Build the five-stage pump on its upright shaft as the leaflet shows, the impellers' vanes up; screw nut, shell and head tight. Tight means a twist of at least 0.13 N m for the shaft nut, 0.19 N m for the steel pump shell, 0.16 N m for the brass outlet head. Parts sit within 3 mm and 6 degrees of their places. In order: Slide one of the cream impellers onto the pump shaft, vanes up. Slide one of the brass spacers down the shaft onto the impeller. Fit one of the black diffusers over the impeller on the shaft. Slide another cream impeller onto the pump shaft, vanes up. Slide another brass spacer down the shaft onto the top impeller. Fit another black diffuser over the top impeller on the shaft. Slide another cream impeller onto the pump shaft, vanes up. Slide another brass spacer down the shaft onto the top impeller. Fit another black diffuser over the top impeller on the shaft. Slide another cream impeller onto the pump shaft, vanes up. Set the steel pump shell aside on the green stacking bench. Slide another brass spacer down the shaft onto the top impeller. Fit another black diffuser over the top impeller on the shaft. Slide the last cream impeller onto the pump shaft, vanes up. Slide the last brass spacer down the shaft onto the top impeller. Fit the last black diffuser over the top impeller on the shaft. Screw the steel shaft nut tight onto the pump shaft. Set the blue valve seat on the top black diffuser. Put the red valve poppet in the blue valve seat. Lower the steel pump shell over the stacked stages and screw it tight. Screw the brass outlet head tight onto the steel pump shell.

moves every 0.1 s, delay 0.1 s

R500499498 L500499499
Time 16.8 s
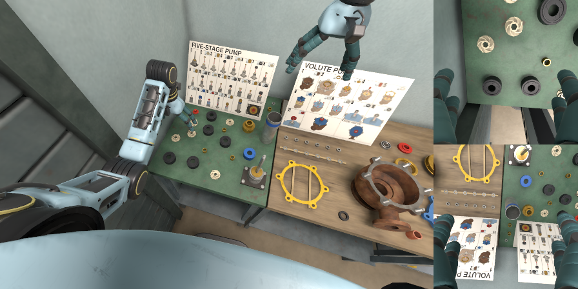C558 R562563346500600500402500521112t519434631i519566631m481566631r481434631e595525278 L461631359500600500598500479112t519566631i519434631m481434631r481566631e442602289

R503497494
R507494488
R513489478
R520485469
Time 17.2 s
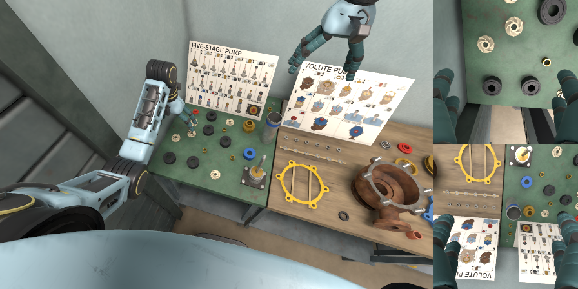C558 R563562344500600500402500521112t519434631i519566631m481566631r481434631e596525277 L461631359500600500598500479112t519566631i519434631m481434631r481566631e442602289

R526480461
R530476455e531491465
R533474451e530487459
R533473449e527485455
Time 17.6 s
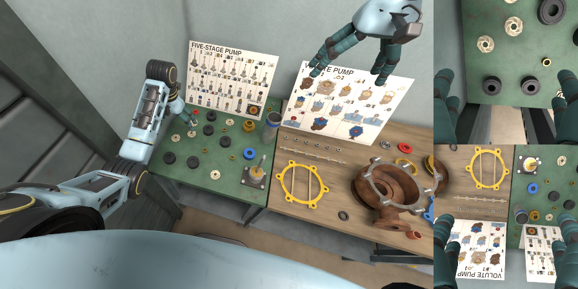C558 R572555332500600501402500521112t519434631i519566631m481566631r481434631e606523268 L461631359500600500598500479112t519566631i519434631m481434631r481566631e442602289

R534473448e525489454
R533473448e521490454
R531475452e518495459
R528477456e513496463
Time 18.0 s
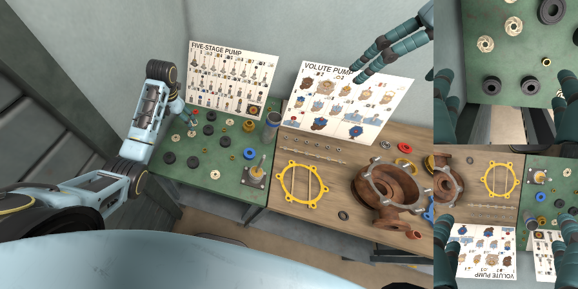C558 R583546315500600501402500521112t519434631i519566631m481566631r481434631e615519253 L461631359500600500598500479112t519566631i519434631m481434631r481566631e442602290

R523481464e509498471 L499500499
R517485473e506499479
R510490482
hold
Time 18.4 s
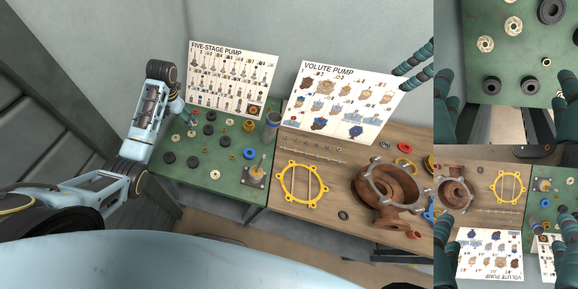C558 R590541305500600501402499521112t519434631i519566631m481566631r481434631e619518241 L461631360500600500598500479112t519566631i519434631m481434631r481566631e442602290

R501498495
hold
hold
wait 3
R498499498
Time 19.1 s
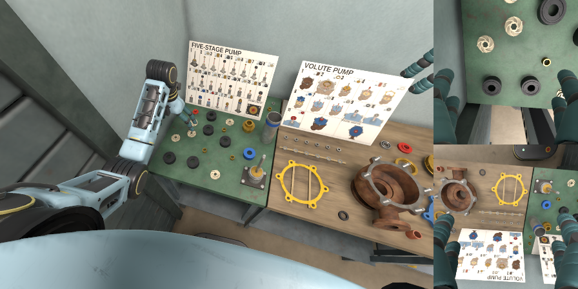C558 R592540302500600500402500521112t519434631i519566631m481566631r481434631e619519239 L461631360500600500598500479112t519566631i519434631m481434631r481566631e442602290

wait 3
B500499500
B501493498
B503483495
B505471493
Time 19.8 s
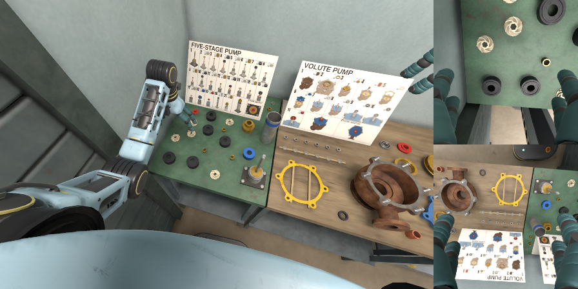C558 R592539302500600500402500521112t519434631i519566631m481566631r481434631e621519239 L462632360500600500598500479112t519566631i519434631m481434631r481566631e443602290

B507460490
B508452488
B509447486
B509444486
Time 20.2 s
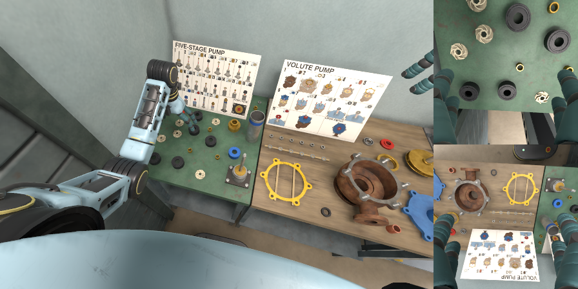C558 R592540302500600500402500521112t519434631i519566631m481566631r481434631e621519239 L462632360500600500598500479112t519566631i519434631m481434631r481566631e443602290

B509443486
B509446486
B509451487
B507458489
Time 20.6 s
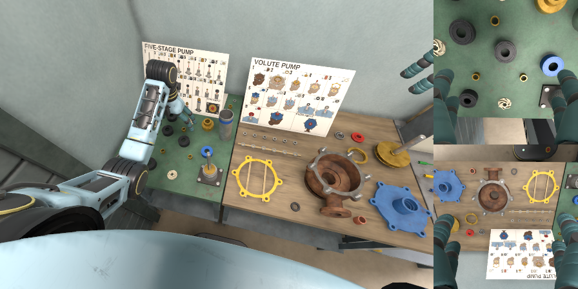C558 R591540302500600500402500521112t519434631i519566631m481566631r481434631e619519239 L461631359500600500598500479112t519566631i519434631m481434631r481566631e442602290

B505467492
B504478494
B502490497
hold
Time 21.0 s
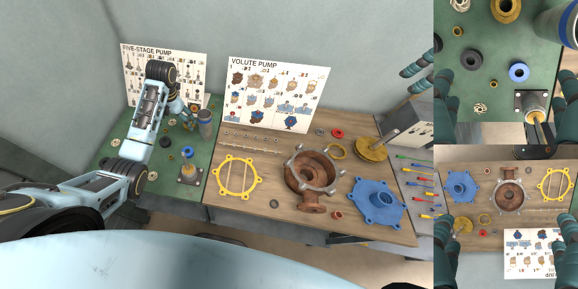C558 R591540302499600500402499521112t519434631i519566631m481566631r481434631e617518240 L460631360499600500598501479112t519566631i519434631m481434631r481566631e440602290

hold
hold
hold
hold
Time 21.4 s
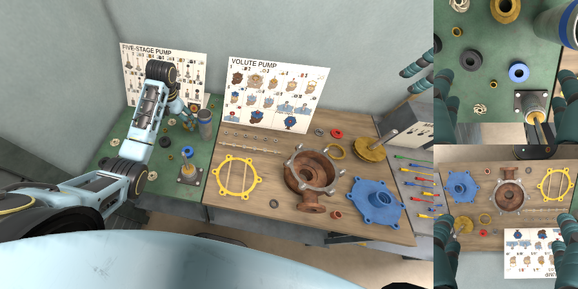C558 R591539302500600500402500521112t519434631i519566631m481566631r481434631e620519239 L461632359500600500598500479112t519566631i519434631m481434631r481566631e443602290

hold
hold
hold
hold
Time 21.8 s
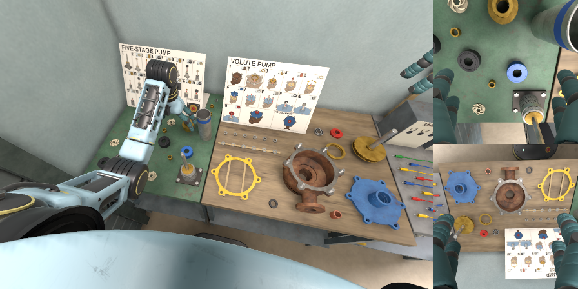C558 R592540302500600500402500521112t519434631i519566631m481566631r481434631e619519239 L461631360500600500598500479112t519566631i519434631m481434631r481566631e442602290

L501496501501502500500
L509484507504507499500
L520465517510515497500e501488515
L533442526517525496500e500480523
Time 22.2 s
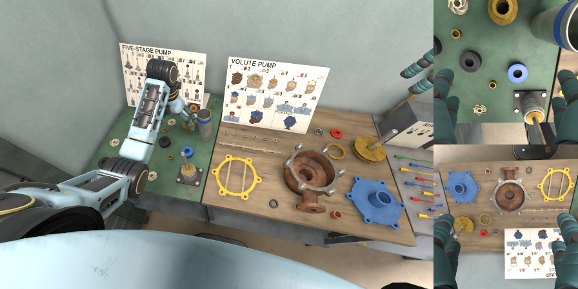C558 R592540302500600500402500521112t519434631i519566631m481566631r481434631e620519239 L462630360500600501597500476112t519566631i519434631m481434631r481566631e442602290

L546418530523536496500e499471531
L558396526529547497500e499462537
L567378516534557501500e498452541
L573368499538565506500e497442542
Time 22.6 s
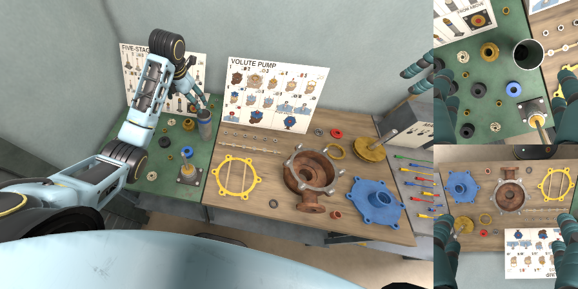C558 R592540302500600500402500521112t519434631i519566631m481566631r481434631e620519239 L476606370508597523582506444112t519566631i519434631m481434631r481566631e442593299

L575366478540570514500e496433539
L572375456541573522500e494425534
L565391438541574529500e491419527
L553414425539572536500e487417518
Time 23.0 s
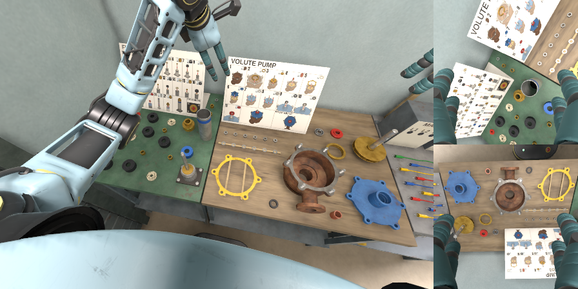C558 R591540302500600500402500521112t519434631i519566631m481566631r481434631e619519239 L501562367525582551519547414112t519566631i519434631m481434631r481566631e441572313

Re499500502 L538439420536567542500e484416509
L523463422532561546500e482417500
L508484430527553547500e481423492
L496498441521546546500e481431486
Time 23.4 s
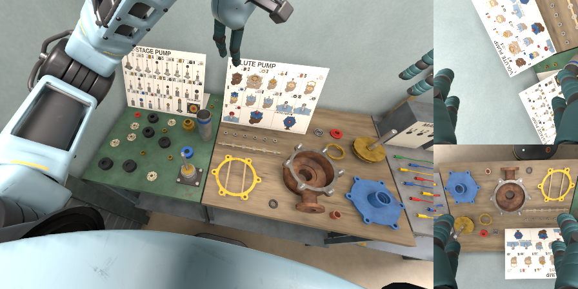C558 R592540302500600500402500521112t519434631i519566631m481566631r481434631e619519239 L517538343535571561436565460112t519566631i519434631m481434631r481566631e437544318

L486507452516538544500e481440482
L480511462511530539500e483450481
L478512471508523533500e485460481
L480510479504517526500e488470484
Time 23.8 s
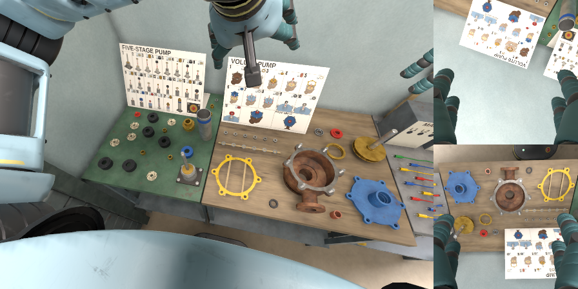C558 R592540302500600500402500521112t519434631i519566631m481566631r481434631e619519240 L515539325527573563404526511112t519566631i519434631m481434631r481566631e431523313

L484508486502511518500e492480488
L490504492501506511500e495489493
Le498495497
hold
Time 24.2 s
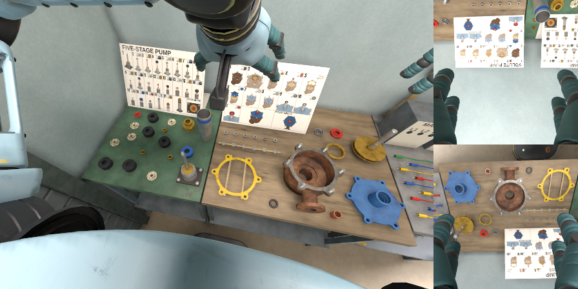C558 R592540302500600500402500521112t519434631i519566631m481566631r481434631e619519240 L509542320519575563404501527112t519566631i519434631m481434631r481566631e428515308

L498500499
hold
hold
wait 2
L498499498
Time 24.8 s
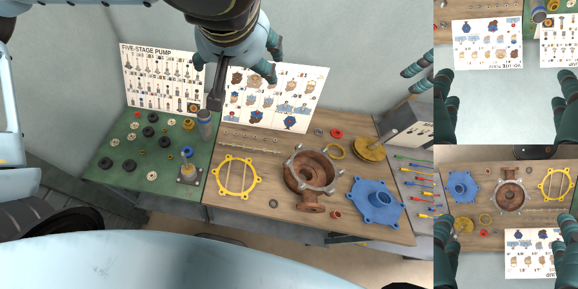C558 R592540302500600500402500521112t519434631i519566631m481566631r481434631e619519240 L509542320518575563404500527112t519566631i519434631m481434631r481566631e427514308

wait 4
R499502499 L498502499
R499506499e500507501 L498506499e499508500
R499512499e500513501 L498512499e499514500
R499518499e499520501 L498519499e500521500
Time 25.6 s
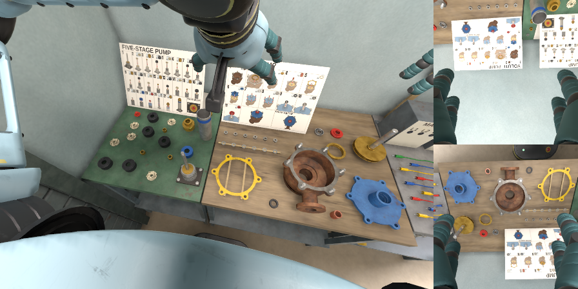C558 R592540302500600500402500521112t519434631i519566631m481566631r481434631e619518240 L509542320518575563404500527112t519566631i519434631m481434631r481566631e427513308

R498524499e500524501 L499524499e500525500
R498529499e500528500 L499529499e500528501
R498533499e501530500 L499533499e500530501
R499532499e501530500 L499532499e499531501
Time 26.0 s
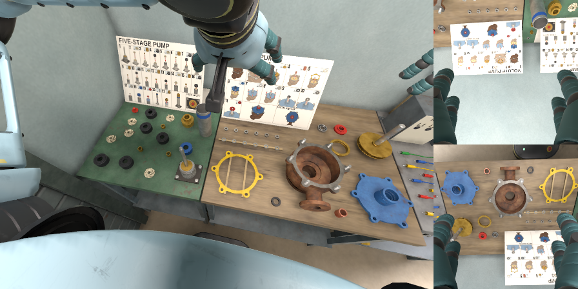C558 R592540302500600500402500521112t519434631i519566631m481566631r481434631e619519240 L509542320518575563404500527112t519566631i519434631m481434631r481566631e427514308

R499531499e501530500 L499531499e499531501
R499529499e500529501 L499529499e500530501
R499528499e500528501 L498528498e500529501
R499526499e500527501 L498526498e500527500
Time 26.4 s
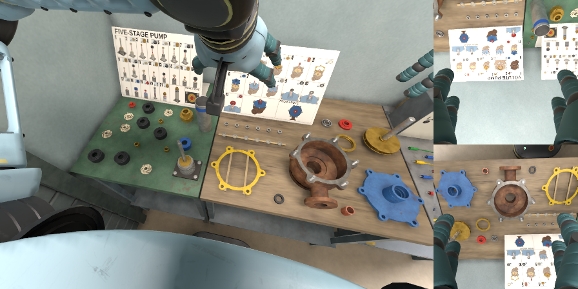C558 R592542302500600500402500521112t519434631i519566631m481566631r481434631e620518239 L509544320518575563404500527112t519566631i519434631m481434631r481566631e427513308

R499524498e499526501 L498525499e499527500
R498525498e499527501 L499526499e500527500
R498526499e500527501 L499527499e500528500
R498526499e500527501 L499526499e500528500
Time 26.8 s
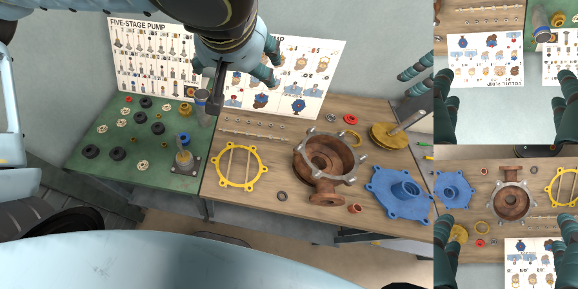C558 R592541302500600500402500521112t519434631i519566631m481566631r481434631e620518239 L509543320518575563404500527112t519566631i519434631m481434631r481566631e427513308

R499526499e500527501 L499526499e500528500
R499527499e500527501 L499527499e500528500
R499527499e500527501 L499527499e500528500
R499528499e500527501 L499528499e500528501
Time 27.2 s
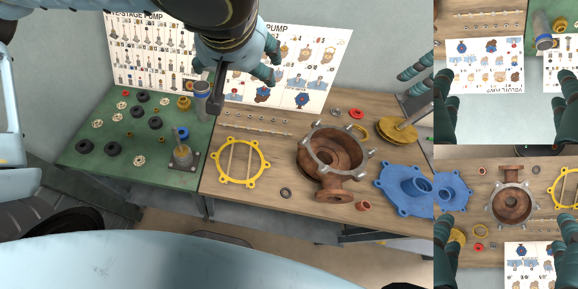C558 R592541302500600500402500521112t519434631i519566631m481566631r481434631e620518239 L509543320518575563404500527112t519566631i519434631m481434631r481566631e427513308

R499525499e500526501 L499525499e500527500
R499525499e499526501 L498525499e499527500
R499525499e499527501 L498526499e499528500
R499527499e500528501 L498527499e499529500
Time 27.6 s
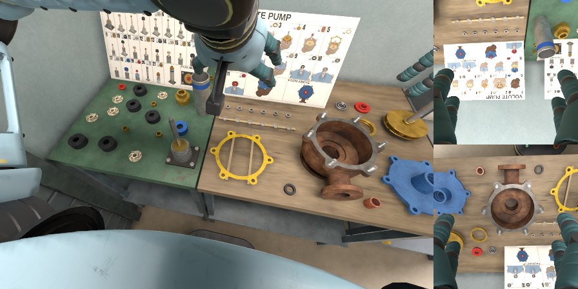C558 R592541302500600500402500521112t519434631i519566631m481566631r481434631e620518239 L509543320518575563404500527112t519566631i519434631m481434631r481566631e427513308

R498527499e500528501 L499527499e500528500
R498525499e499526501 L499525499e500527500
R499520499e498523502 L499520499e500525499
R499514499e498517502 L499514499e500519499
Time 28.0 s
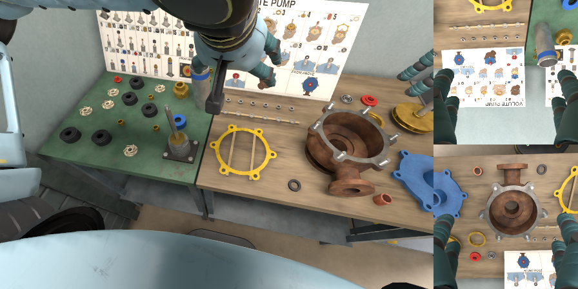C558 R592541302500600500402500521112t519434631i519566631m481566631r481434631e620518240 L509543320518575563404500527112t519566631i519434631m481434631r481566631e427513308

L499508499
hold
hold
hold
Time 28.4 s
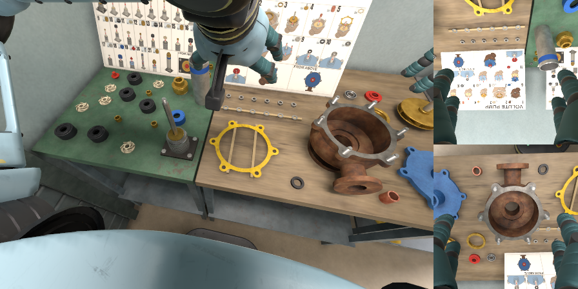C558 R592539302500600500402500521112t519434631i519566631m481566631r481434631e619518240 L509542320518575563404500527112t519566631i519434631m481434631r481566631e427514308

hold
L491501504500503499500t500490500i500510500m500510500r500490500
L482501509500507499500t500488500i500512500m500512500r500488500
L469503516500512499500t500489500i500512500m500512500r500488500
L459505522500516500500t500489500i500511500m500511500r500489500
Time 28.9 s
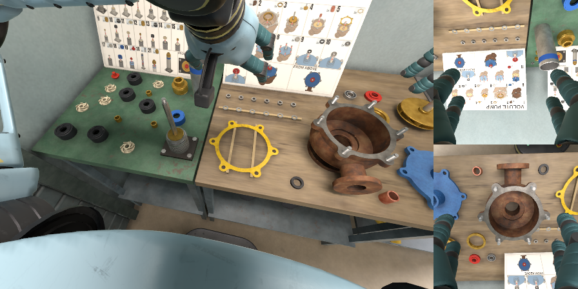C558 R592540302500600500402500521112t519434631i519566631m481566631r481434631e619518240 L506542321520575563405500530101t519558632i519441632m481441632r481559632e423516308

L449508524500520500500t500489500i500511500m500511500r500489500
L442512524500522500500t500489500i500511500m500511500r500489500
L437516519501523500500t500489500i500511500m500511500r500489500
L434519513501523500500t500489500i500511500m500511500r500489500
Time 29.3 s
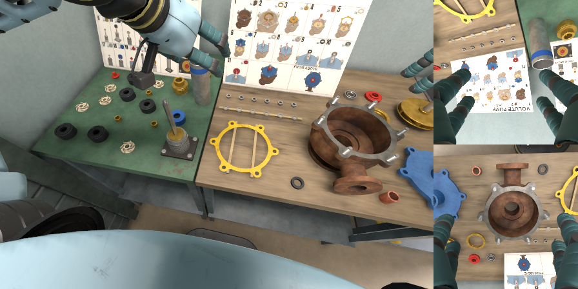C558 R592540302500600500402500521112t519434631i519566631m481566631r481434631e620519240 L490545329535575555415501553073t519544631i519455631m481454631r481545631e402528301

L434523505501522500500t500500499i500501500m500501500r500500499
L434526498501521500500t500492499i500514499m500514499r500487499
L437530492501520500500t500497500i500504500m500504500r500496500
L439532488501518500500i500505500m500505500r500495500e477517419
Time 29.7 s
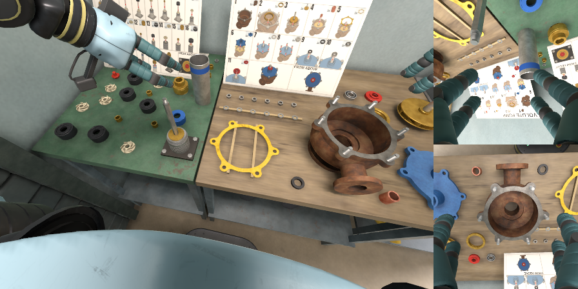C558 R592539302500600500402500521112t519434631i519566631m481566631r481434631e620519240 L468553331549575545432501573056t519536631i519464631m481464631r481537631e381541277

L443536485500517500500t500490499i500513498m500513498r500486498e487514427
Re500501501 L446541484500516500500t500499500i500500499m500500499r500499500e495513434
L452546484500514500500t500501500i500498500m500498500r500501500e500512442
L456550484500513500500
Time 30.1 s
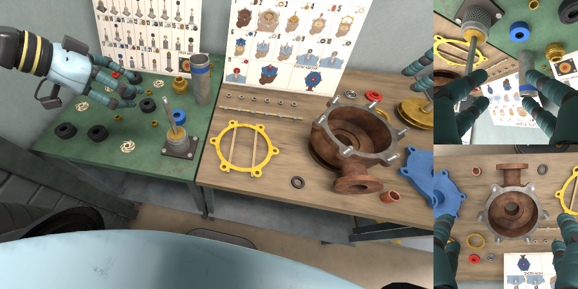C558 R592539302500600500402500521112t519434631i519566631m481566631r481434631e620518240 L452563328557574536446501584041t519529631i519472631m481472631r481528630e375546251

L463555485500511500500
L470558487500509501500m500499500
L478557490500506501500
L486552493500504502500
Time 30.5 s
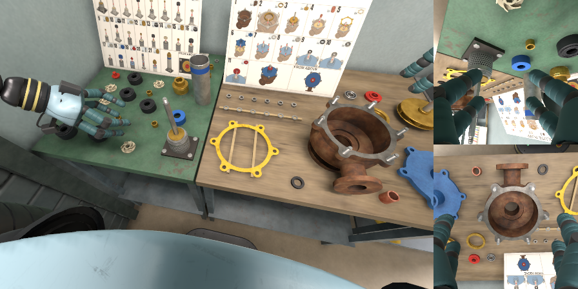C558 R592540303500600500402500521112t519434631i519566631m481566631r481434631e620519240 L437584323562573527459501591051t519534631i519466631m481466631r481533631e376549237

L492542495
L496531497500501501500
L499519497
L500509498
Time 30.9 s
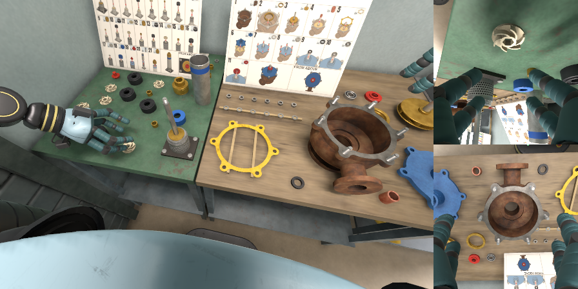C558 R592540303500600500402500521112t519434631i519566631m481566631r481434631e620519240 L435598321562574525461501592051t519534631i519466631m481466631r481533631e376549235

hold
L500500499
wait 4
L501499500
L502499500
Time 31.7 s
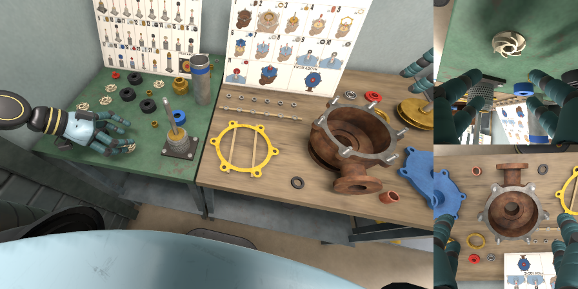C558 R592540303500600500402500521112t519434631i519566631m481566631r481434631e620519240 L435600321562574526461501592051t519534631i519466631m481466631r481533631e376548235

hold
hold
hold
L498504499
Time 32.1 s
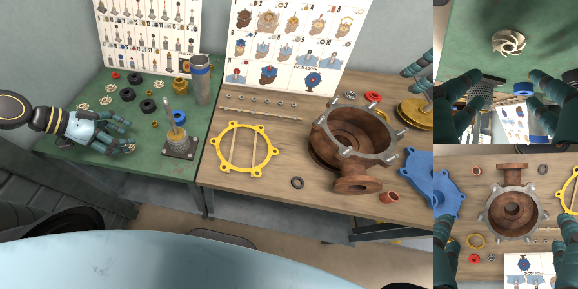C558 R592540303500600500402500521112t519434631i519566631m481566631r481434631e620519240 L435600321562574526461501592051t519534631i519466631m481466631r481533631e376548235

L496510499
L496517500
L497522500
L498521499
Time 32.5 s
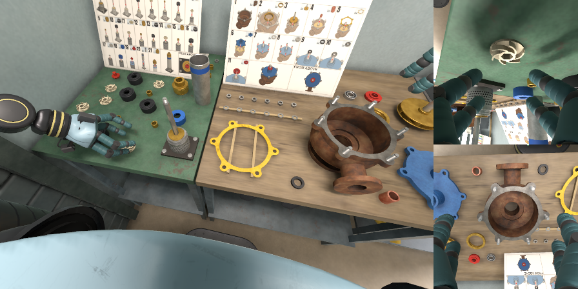C558 R592540303500600500402500521112t519434631i519566631m481566631r481434631e620519240 L434603321562574526461501592051t519534631i519466631m481466631r481533631e376548236

L499517499
L500510499
hold
hold
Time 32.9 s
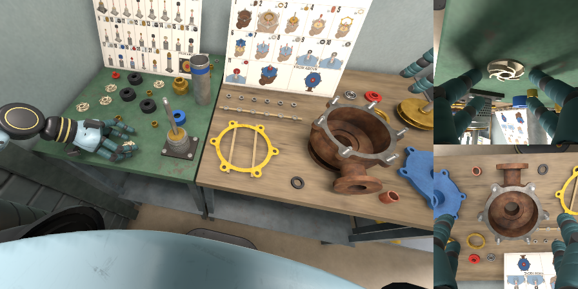C558 R592540303500600500402500521112t519434631i519566631m481566631r481434631e620519240 L434608322562574526461500592051t518533631i519466631m481466631r481533631e376548237

Lt500501500
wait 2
Lt501488500i500512500m500512500r500488500
hold
Lm500512500r500488500
